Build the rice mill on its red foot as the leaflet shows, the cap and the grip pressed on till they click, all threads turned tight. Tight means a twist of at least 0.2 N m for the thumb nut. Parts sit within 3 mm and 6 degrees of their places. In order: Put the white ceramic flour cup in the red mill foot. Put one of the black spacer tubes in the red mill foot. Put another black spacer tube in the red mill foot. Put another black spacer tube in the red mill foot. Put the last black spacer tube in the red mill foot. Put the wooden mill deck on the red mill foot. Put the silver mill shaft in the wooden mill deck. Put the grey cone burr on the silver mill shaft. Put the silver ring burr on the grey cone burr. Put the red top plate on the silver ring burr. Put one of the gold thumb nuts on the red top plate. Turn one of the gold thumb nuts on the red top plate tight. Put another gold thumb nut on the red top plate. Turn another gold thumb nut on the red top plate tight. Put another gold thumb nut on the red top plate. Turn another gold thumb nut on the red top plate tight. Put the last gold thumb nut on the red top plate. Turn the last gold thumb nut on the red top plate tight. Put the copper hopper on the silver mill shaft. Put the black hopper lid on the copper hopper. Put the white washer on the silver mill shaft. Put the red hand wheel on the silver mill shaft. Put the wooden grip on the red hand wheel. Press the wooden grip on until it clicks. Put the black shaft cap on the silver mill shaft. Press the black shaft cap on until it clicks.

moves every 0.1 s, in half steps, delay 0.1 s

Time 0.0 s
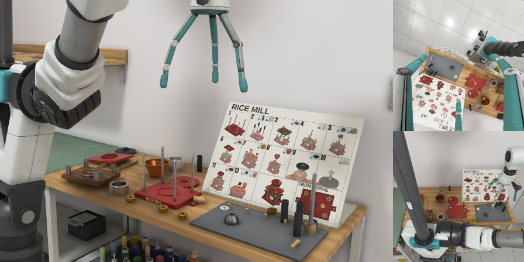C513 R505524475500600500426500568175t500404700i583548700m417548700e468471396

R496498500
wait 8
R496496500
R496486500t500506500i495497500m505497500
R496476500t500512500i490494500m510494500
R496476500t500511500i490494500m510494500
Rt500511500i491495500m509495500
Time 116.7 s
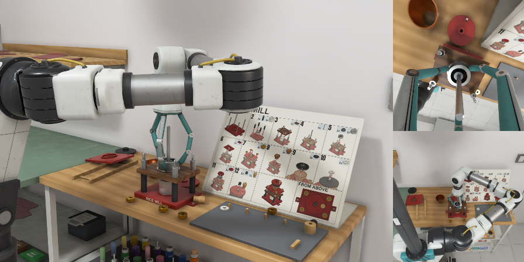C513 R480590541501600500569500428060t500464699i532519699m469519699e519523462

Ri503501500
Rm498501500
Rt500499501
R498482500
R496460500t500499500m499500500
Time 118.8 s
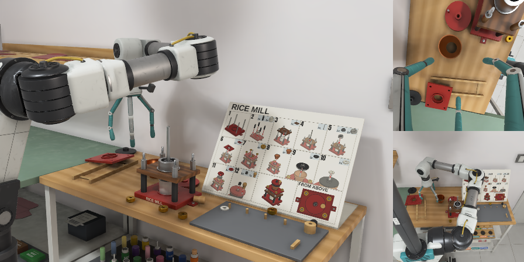C513 R445587592506600498413504450141t500423700i567538700m433538700e494513526

R425544600508606496500
R425542600510604494500
R427542600508604496500
R429542598508602496500
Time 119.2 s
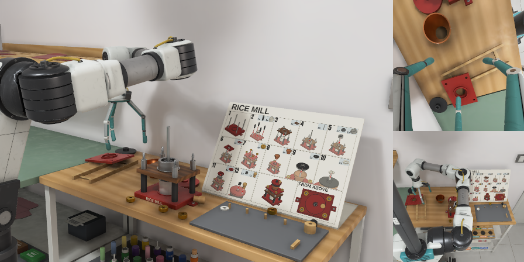C513 R433594608508600498401508507141t500423700i567538700m433538700e478516540

R436536587508592496500
R447528569508574496500
R464518544506548496500
R481508523504526498500
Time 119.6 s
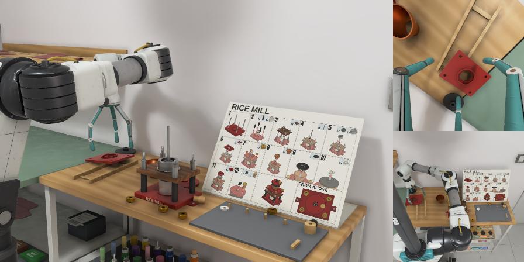C513 R423600622509600497416509553141t500423700i567538700m433538700e464520549

hold
hold
hold
R498502500
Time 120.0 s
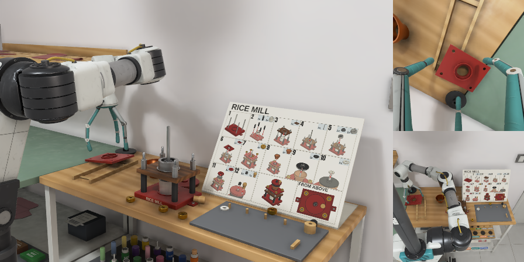C513 R422601624509600497420509560141t500423700i567538700m433538700e463521550

R496522502500500502500
R494544502498502504500
R494560502
R498560500
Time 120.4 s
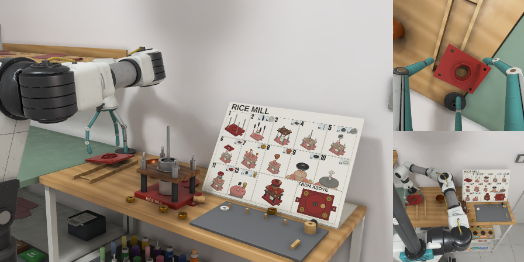C513 R422606624508600496421508560141t500423700i567538700m433538700e462524551

R498542498
hold
R498506498
Rt500502500i498499500m502499500
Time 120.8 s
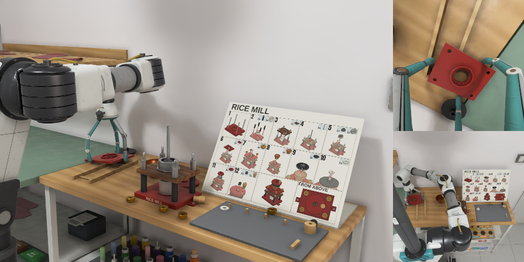C513 R422612624507600496421508560141t500423700i567538700m433538700e462527551

R498500498t500504500i496498500m504498500
Rt500504500i496498500
Rt500504500i496497500m504498500
Rt500504500i496497500m504498500
Rt500504500i495497500m504498500
Rt500499500i500501500m504498500
Rt500504501i494497501m505497501
Rt500512501i483491501m515492501
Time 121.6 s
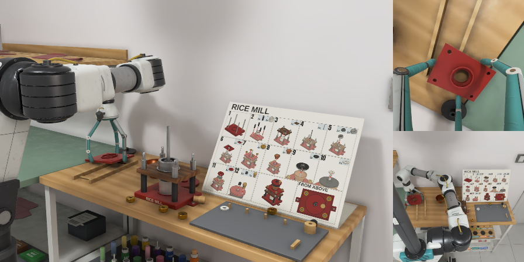C513 R422612624507600496421508560128t500429700i562535699m440535700e462527551

Rt500521500i473485500m525486500
Rt500521500i471484500m528485500
Rt500517500i471486500m530485499
Ri470488499
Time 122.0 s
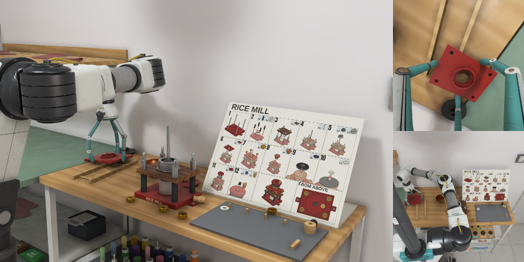C513 R422612624507600496421508560120t500436700i559532700m440532700e462527551

Rm531487499
Ri470489499
hold
Rt500514500m531489499
R500484496
R503462490i469490499m531490499
R519440471
R537424444502500502500i470491499m530490499
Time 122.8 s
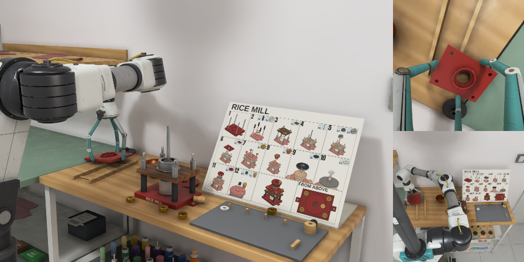C513 R422610623507600496421508560120t500437700i559533700m441533700e463526550

R554418419502500504500
R567418405
R571420398500500504500t500512500i469491499m531491499
R571422396500498504500
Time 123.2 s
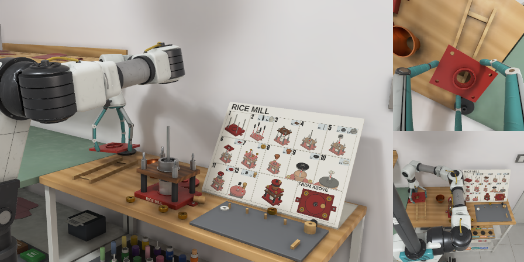C513 R433596609506600498420506560120t500438700i559534699m440534700e481517538

R569424396500498506500
R569424396e587464400
R569426396500500504500e581466396
R569424396500500504500t500510501i469491500m531491500e575468390
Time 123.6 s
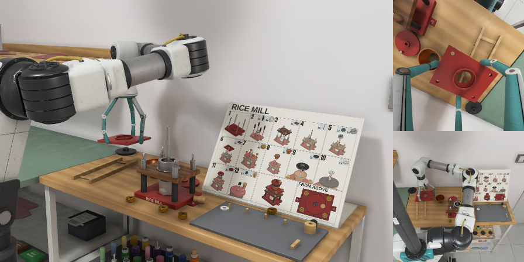C513 R445584593503600499420503560120t500438700i559535699m440534700e496511522

R569424398500500504500e570476386
R569426396500500504500e564480383
R571426398500500504500i468491499m533491499
R569424396500500504500t499509500
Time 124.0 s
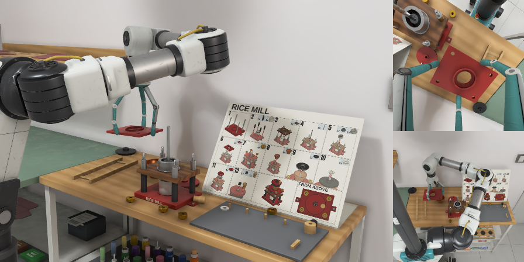C513 R456573577500600500420500560120t500439700i559536700m440535700e507507504

R569424396500498504500t499508500i468491499m532491499
R569426396500498504500i468492499
R571426396500498504500
R571430394500500504500t499507500m532492499
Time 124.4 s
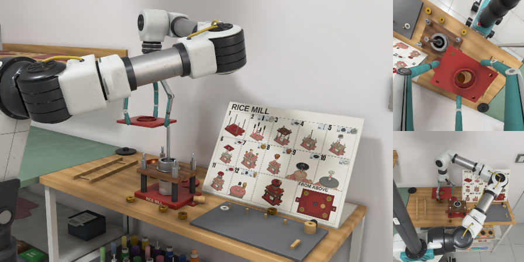C513 R468561560498600501419498559120t500439700i559536700m440536700e514506484

R573432394502500504500t499507500
R573440392502500504500t499507500
R563472407t499507500
R545528432500500502500t499507500e507534408
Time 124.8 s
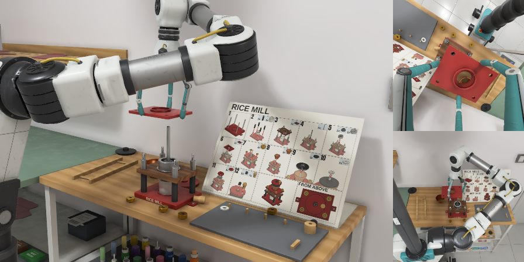C513 R481552543496600503419495559120t500439700i559536700m440536700e517508464

R524584461t499506500m533493499e507544434
R509618484t499506500e506546454
R502618492t499506500
R498598496t499506500
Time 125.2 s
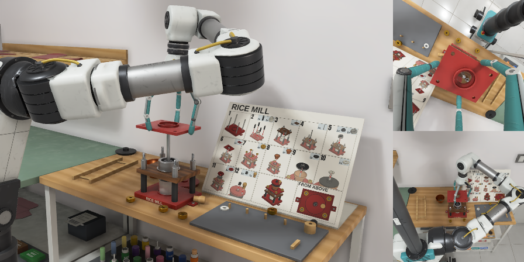C513 R484568538495600502419495559120t500439700i559536700m441536700e518515456

R496566498t499506500
R496534500t499506500
R496512500t499506500
Rt499506500
